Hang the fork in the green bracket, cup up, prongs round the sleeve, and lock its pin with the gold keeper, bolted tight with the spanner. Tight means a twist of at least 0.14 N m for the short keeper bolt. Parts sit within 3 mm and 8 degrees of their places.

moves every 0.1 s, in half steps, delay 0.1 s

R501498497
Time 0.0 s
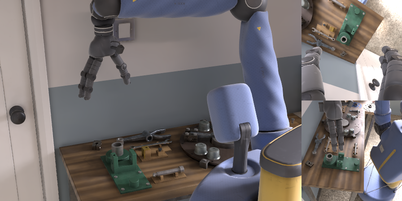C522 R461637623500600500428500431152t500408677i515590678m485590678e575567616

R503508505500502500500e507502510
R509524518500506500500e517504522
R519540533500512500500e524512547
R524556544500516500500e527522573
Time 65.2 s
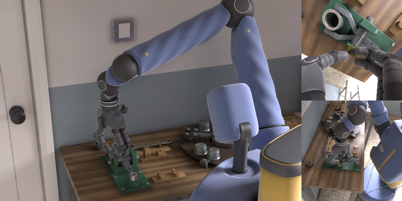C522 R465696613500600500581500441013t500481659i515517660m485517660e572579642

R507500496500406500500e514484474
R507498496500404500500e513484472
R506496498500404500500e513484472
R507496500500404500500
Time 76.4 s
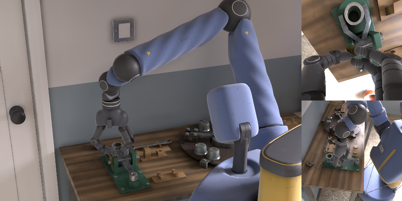C522 R465696614499600500596501472002t500486659i515515661m485507658e570586652

R494500499500596500500e485520524
R496500501500596500500
R496500501500594500500
R496500501500594500500e488522522
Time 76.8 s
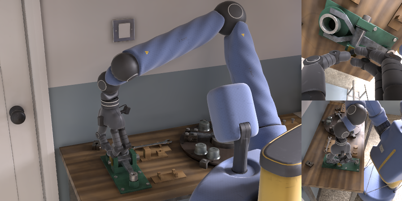C522 R464696614500600500559501419003t500486659i515515661m485507658e567589656

R498500501500596500500
R498500501500596500500e491520523
R499500503500594500500
R501500502500596500500e493520522
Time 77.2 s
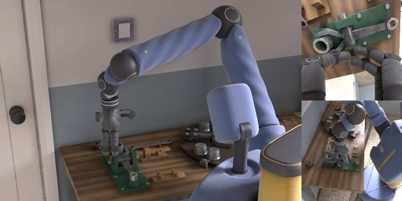C522 R464696616500600500490500401003t500486659i515515661m485507658e566593661

R501500502500596500500
R503500501500594500500e494520521
R503500501500594500500
R503500501500582500500e507498500
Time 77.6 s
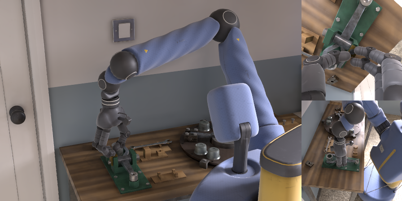C522 R465696617500600500425500433003t500486659i515515661m485507658e564597666

R502500499500564500500e518474476
R502498499502536499500e514478478
R499498498500512500500
hold
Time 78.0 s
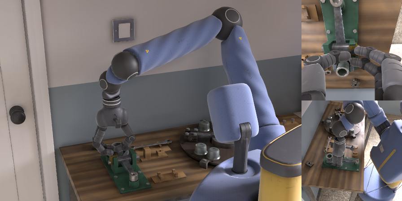C522 R466696617500600500403500476002t500486659i515515661m485507658e566594663

hold
Rt500503498i500497499
Rt500501500i500499500
Rt500499500i500501500m500501500
Rt500497500i500503500m500503500
Rt500496500i500504500m500505500
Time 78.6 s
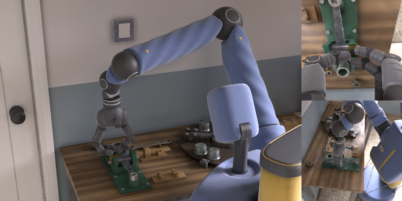C522 R466696617500600500403500477003t500485659i515515661m485508658e567595663

R501498497t500495500i500504500m500508501
Ri500501500m500507502
Ri500500499m500506501
Rm500503501
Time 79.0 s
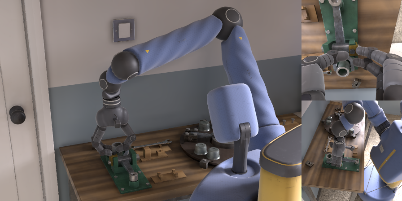C522 R466696617500600500403500477014t500480659i515519661m485515659e567595663

hold
R501494497
R501482497m500501500
R507476507500488500500
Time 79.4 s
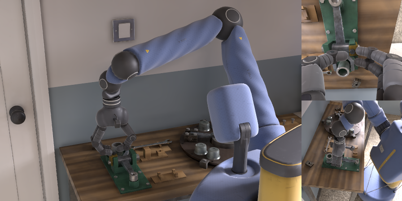C522 R466696617500600500403500477015t500480659i515518660m485517660e567594663

R524480529500462500500e541486497
R538484547500440500500
R544486552500432500500
R544494555502432499500e560496508
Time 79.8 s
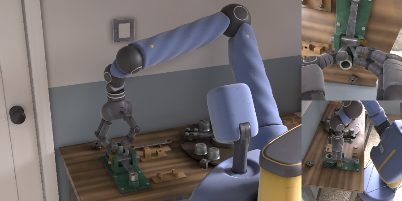C522 R471692623500600499412500452016t500480659i515518660m485518660e576592663

R544498555503432501500e561496505
R546504554502432499500e559500509
R548512557502430499500e557506513
R549520559502430499500e556510515
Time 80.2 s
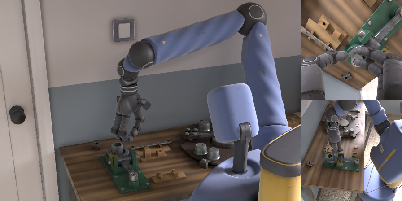C522 R482692638500600500455500411016t500480659i515518660m485518660e593592665

R552526559502432499500e554514517
R549532559502434499500e551516519
R544536555502440499500e547518519
R540532545502450499500e538518518
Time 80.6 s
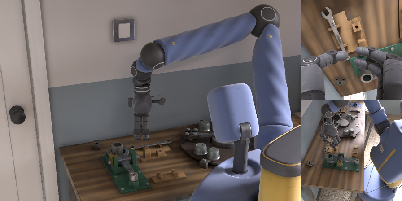C522 R492698650500600500500500400016t500480659i515518660m485518660e602594668

R531524535502460499500e529514514
R519514521502474499500e518510509
R507506507502488499500e508506504
Re504502502
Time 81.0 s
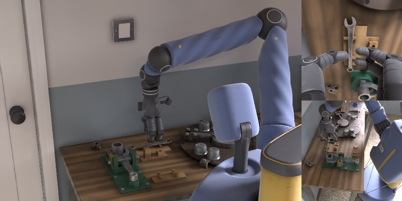C522 R499704659500600500531500405016t500480659i515518660m485518660e609598671

hold
R501498497
R502504499
R500520500
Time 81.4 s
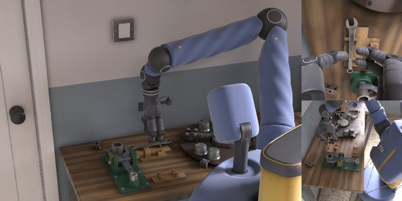C522 R499705659500600500532500405016t500480659i515518660m485518660e608598671

R500530500
R501524497
R501516497
R501512497
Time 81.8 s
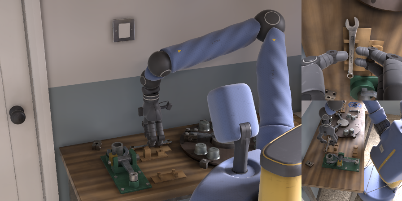C522 R499710659500600500531500405016t500480659i515518660m485518660e607600673

R501508497
hold
hold
hold
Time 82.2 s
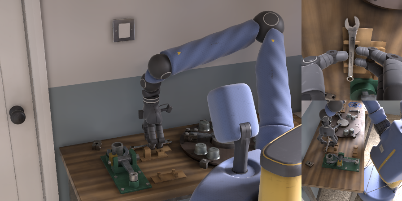C522 R499712659500600500531500405016t500480659i515518660m485518660e607601674

R499498498
hold
R499498498
Re502496499
hold
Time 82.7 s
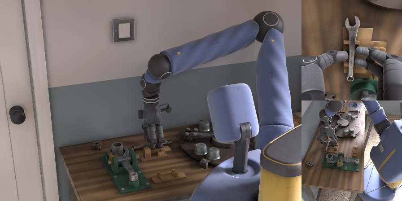C522 R499712660500600500531500405016t500480659i515518660m485518660e607600674

hold
hold
Rt500506499i500495500m500496500
hold
Rt500505500i500495500m500496500
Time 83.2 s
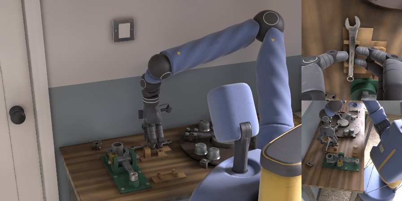C522 R499712660500600500531500405014t500481659i515517660m485517660e607600674

Rt500499500i500499500m500495500
Rt500501499i500498499m500498499
Rt500502498
R499494498t500503498i500497499m500499499
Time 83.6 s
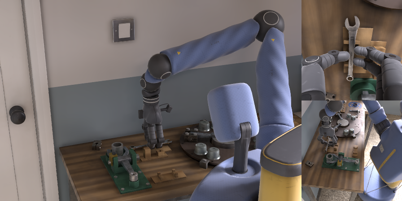C522 R499712660500600500531500405008t500483659i515514660m485514660e607600674

R499482498t500503499
R501472497
R501468497t500503499i500497499m500498499
R499474498t500504498i500496498m500497499
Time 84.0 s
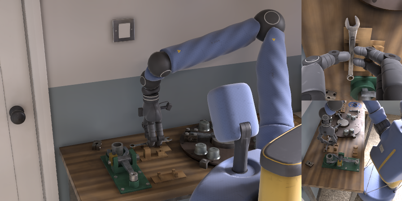C522 R499709660500600500531500405006t500485658i515514660m485514660e607599673

R499486498
R501494497t500505498i500495498m500496499
Rm500496498
Rt500506497i500494497m500495497
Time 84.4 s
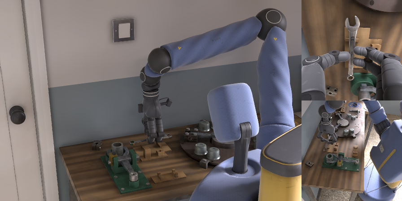C522 R499706660500600500531500405006t500485658i515514660m485514660e608598672

hold
R499496496
R495480489500498500500t500507496i500493496m500494497
R489458481500494500500
